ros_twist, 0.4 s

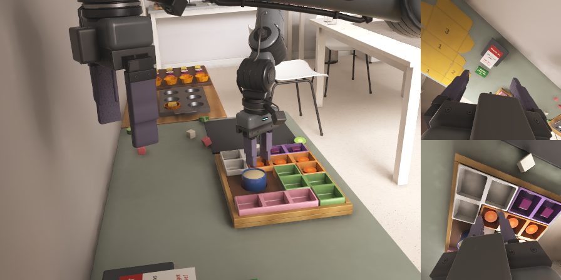R 40 -157 50, 0 0 -100, -97 -25 0, 36. L 394 187 337, 5 4 -100, 22 -98 -3, 94. Base. Camera 462 658 517, -32 -86 -41, -93 37 -7

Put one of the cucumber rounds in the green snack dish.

right_twist: {linear: {x: -0.003, y: -0.004, z: 0.035}, angular: {x: 0.00, y: 0.00, z: 0.00}}
right_gripper: {position: 0.044}
left_twist: {linear: {x: 0.000, y: 0.000, z: 0.000}, angular: {x: 0.00, y: 0.00, z: 0.00}}
left_gripper: {position: 0.094}
cmd_vel: {linear: {x: 0.000, y: 0.000}, angular: {z: 0.000}}
